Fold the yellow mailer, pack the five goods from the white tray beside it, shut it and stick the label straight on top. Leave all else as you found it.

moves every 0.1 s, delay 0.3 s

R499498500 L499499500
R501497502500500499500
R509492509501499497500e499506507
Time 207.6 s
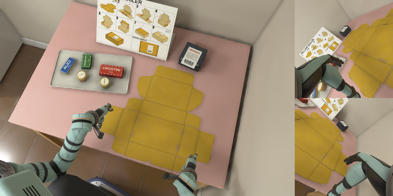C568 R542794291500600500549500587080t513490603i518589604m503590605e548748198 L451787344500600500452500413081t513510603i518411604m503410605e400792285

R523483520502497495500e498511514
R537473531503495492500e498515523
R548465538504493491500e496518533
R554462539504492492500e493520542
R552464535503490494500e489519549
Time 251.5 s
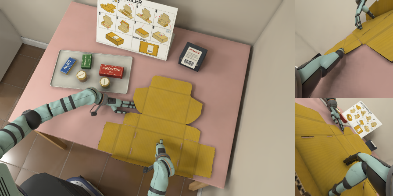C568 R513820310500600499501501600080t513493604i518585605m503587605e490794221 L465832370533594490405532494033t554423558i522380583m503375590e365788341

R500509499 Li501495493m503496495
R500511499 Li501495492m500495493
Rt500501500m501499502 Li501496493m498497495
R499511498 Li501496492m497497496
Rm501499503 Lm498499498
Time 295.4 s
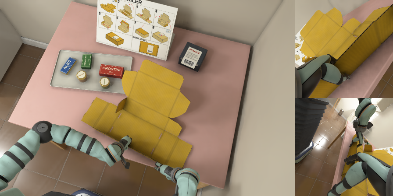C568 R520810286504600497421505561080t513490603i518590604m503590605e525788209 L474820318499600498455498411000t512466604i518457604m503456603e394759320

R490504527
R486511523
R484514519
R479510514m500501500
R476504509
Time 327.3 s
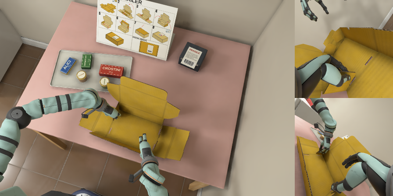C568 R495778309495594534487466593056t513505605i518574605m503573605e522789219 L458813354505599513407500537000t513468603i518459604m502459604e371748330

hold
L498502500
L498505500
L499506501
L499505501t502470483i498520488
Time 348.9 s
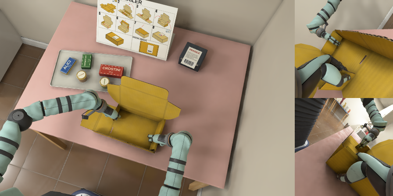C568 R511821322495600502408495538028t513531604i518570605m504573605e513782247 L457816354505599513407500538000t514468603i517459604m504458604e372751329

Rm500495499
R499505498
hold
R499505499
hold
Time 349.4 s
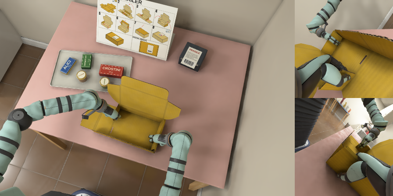C568 R511820322496600502408496538018t513533604i518563605m504565604e514782247 L457816354505599513407500537000t514468603i517459604m504458604e372751330

Lt507470483i499520488m501513492
hold
R499506499
hold
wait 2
R499505499
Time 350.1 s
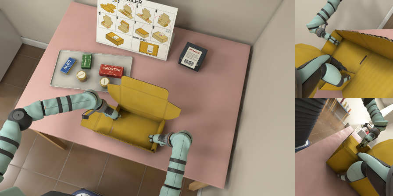C568 R511820322496600502408496538017t513533604i518563605m503564604e514782247 L458816354505599513407500538000t514468603i517459604m503458604e372751330

R499503499
R499502499
R499501499
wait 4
R499502499t504529484i499487497m500499500
R499505499t503522489i499493498m500502500
R499508499t502517493i499496500m500504501 Lt506470483i499519488m502514491
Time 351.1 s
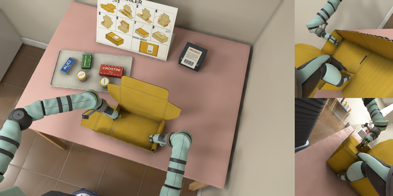C568 R511820322497600501408497538016t513534604i518562605m503564604e514782246 L458816354505599513407500538000t514468603i517459604m503458604e372751330

R499510499t502514495i500499500m500505501
R499512499t501512495i500500501m500505500
R499513499t501511496i500501500
Rt501510496i500502500m500504500
R500514498t501510497i500503500
Rt501509498i500503501
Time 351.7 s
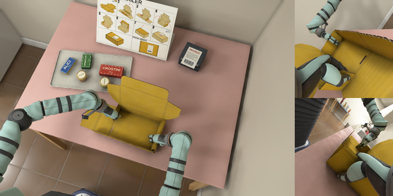C568 R511820322496600502408496538020t513532605i518562605m503568605e514782247 L457816354505599513407500538000t514468603i517459604m503458604e372751329

Rm500502501
Rt501508498
hold
Rm500501500
hold
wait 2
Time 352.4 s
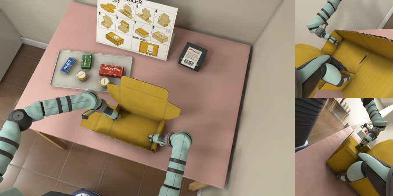C568 R511820322495600502408495538024t513531605i518564605m503572605e514782247 L457816354505599513407500537000t514468603i517459604m503458604e372751329

R500512498t502515495i500498500m500498500
R500509498t503526487i500489498m500494499
R500508498t505536478i499481495m500489498
R500506498
hold
R499505499m500499500
Ri500487497
hold
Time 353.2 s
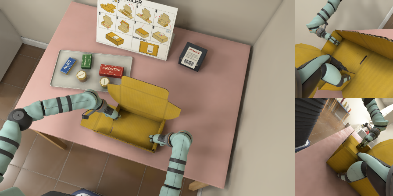C568 R511820322497600501408497538014t512534604i517559604m503562603e514782247 L458815354505599513407500537000t514468603i517459604m503458604e372751330

hold
Ri500487496
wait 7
R499503499
R499502499
R499501499
Rt505533480
hold
hold
hold
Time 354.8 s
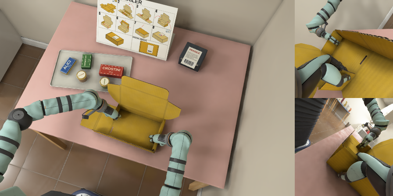C568 R511820322498600501408497538013t512535604i517559604m503562603e514782246 L458815354505599513407500537000t514468603i517459604m503458604e372751330

R499502499t504528485i500491498m500502501
R499505499t503521490i500496499m500505501
R498508499t502516493i501500500m500507501
R499510499t502513495i500503501m500506501
R499512499t502512496i500504501m500505501
R499513499t501510497i500505501m500504501
Rt501510497i500506501
R500514498t501509497i500506501m500504501
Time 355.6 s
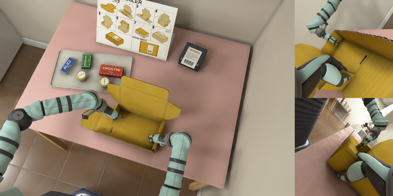C568 R511820322497600502408496538018t513533604i518559604m503567604e514782247 L457815354505599513407500538000t514468603i517459604m503458604e372751329

Ri500506501
Rt501508497
hold
Rt501508498m500504501
hold
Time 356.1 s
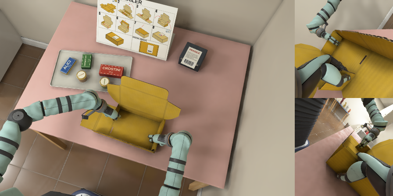C568 R511821322496600502408495538021t513532605i518561604m504569605e514782247 L457816354505599513407500537000t514468603i517459604m503458604e372751329

R500513498
Ri500505501
hold
hold
R501500500500500500500t501507498
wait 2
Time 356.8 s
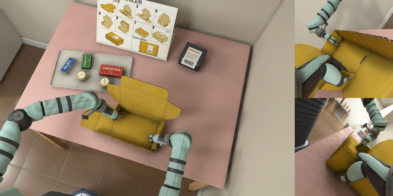C568 R511820322496600502408495538022t513531605i518563605m504569605e514782247 L457816354505599513407500537000t514468603i517459604m503458604e372751329

Rt500506498i500498500m500501500 L499499499
hold
R499498499500500500500
hold
hold
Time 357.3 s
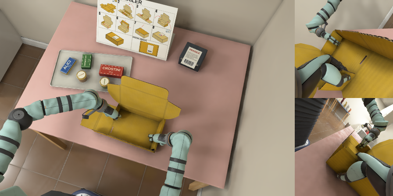C568 R511820323497600502408496538025t513532605i518568605m504572605e514782247 L458816354505599513407500537000t514468603i517459604m503458604e372751330

R499499499
Rt500505499i500499500
Rt500502500
Rt500499500i500501500
Rm500501500
Rt500498499i500502500m500503500
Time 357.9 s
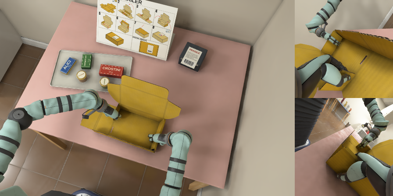C568 R511820323497600502408497538025t513532605i518567605m504573605e514782246 L458816354505599513407500537000t514468603i517459604m503458604e372750330

Rt500498500i500502500m500504500
Rt500497500i500503500m500504500
Ri500503500m500501500
Rm500498500
Rm500497500
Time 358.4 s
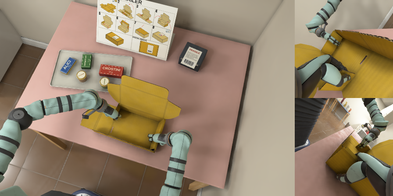C568 R511820323497600502408496538031t513529605i518571605m504576605e514782246 L458816354505599513407500537000t514468603i517459604m503458604e372751330

Rm500496500
R500504499500500501500i500499500m500496500
R501509500500500503500m500496500
R501507501500499503500i500498500m500496500
R502505502
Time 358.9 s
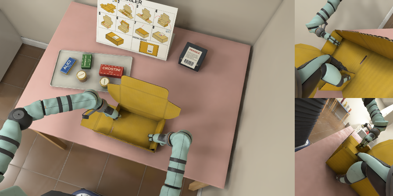C568 R511820323497600502408496538034t513527605i518574605m504574605e514782246 L458816354505599513407500537000t514468603i517459604m503458604e372751330

R503503503i500498500m500497500
R503500503500499501500
R503498503500499502500t498499500
R503496502
R501496501
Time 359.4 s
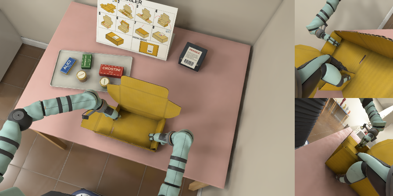C568 R512820324494600502407494537031t514527605i518572605m504571606e513781249 L458816354505599513407500538000t514468603i517459604m503458604e372751329

R500496499
Rm500497499
hold
Ri500498500m500498499
Ri500495500m500499500
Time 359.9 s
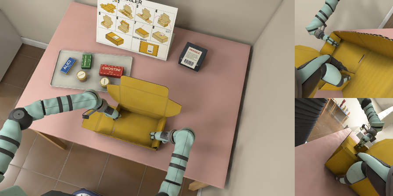C568 R513820325492600502407492536032t512526605i518571605m504571606e513779251 L458816354505599513407500537000t514468603i517459604m503458604e372751330

hold
Ri500500499
Rt501512496i500493499m500496499
Rt503525489i499484498m500491498
Rt505534481i499476495m500487497
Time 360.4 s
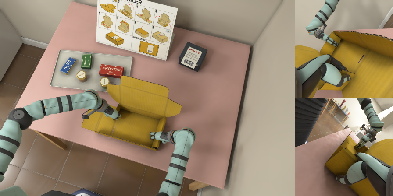C568 R513820325492600502407492536031t512526605i518568605m504570605e513779251 L458816354505599513407500538000t514468603i517459604m503458604e372751330

hold
Rt505532482i500486496m500492499 Li499520488
R498498499501500502500t505533481m500495499
Rt505534480m500495499
R499498499t505534479i500492497
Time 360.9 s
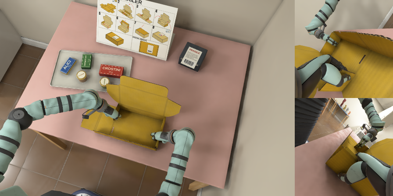C568 R513820325494600502407494536008t513534603i517551602m504558603e513779251 L458816354505599513407500537000t514468603i517459604m503459604e372751330

Rt505533480
Rm500499500
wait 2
R499500499t503527485i500495498m500499500
R499503499t501520490i499500500m500502501
R499505499t500515494i500504501m500504501
R499508499t500512495i500505501m500505501
R499510499t500510496i501504501m500504501
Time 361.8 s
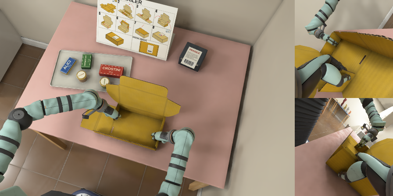C568 R513819325495600502407494536004t513535604i518551603m504554602e513779251 L458816354505599513407500537000t514468603i517459604m503459604e372751330

R500511499t501509497i500501500m500503501
R500512499t501509497m500502501
R500513498t501508498i500501500
R500513498499500502500m500501500
Rt500508498m500501500
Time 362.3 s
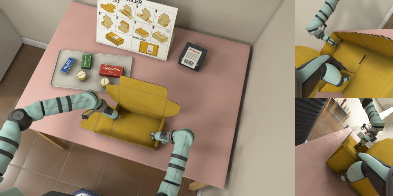C568 R513820325494600503407493536013t513533604i518558605m504560604e513779251 L457816354505599513407500537000t514468603i517459604m503459604e372751329

hold
R501513498m500501500
Rt500508497
Rt500507498
R501514498
